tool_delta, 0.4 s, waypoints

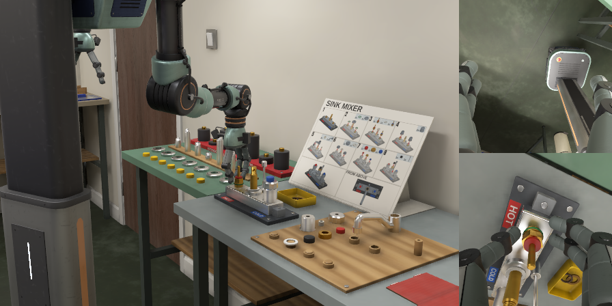R 16 466 1603, 0 100 0, 53 0 85, 32, tips 0 -26 146, 12 23 146, -12 23 146. L -476 209 1869, 0 100 0, 87 0 -50, 126, tips 0 75 145, 12 -74 147, -12 -74 147. Base. Camera 531, 0 24 97, 100 0 0

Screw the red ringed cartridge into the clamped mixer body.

R486495501500500500498t500502500i500500500m500500500 L501500500 B500500500
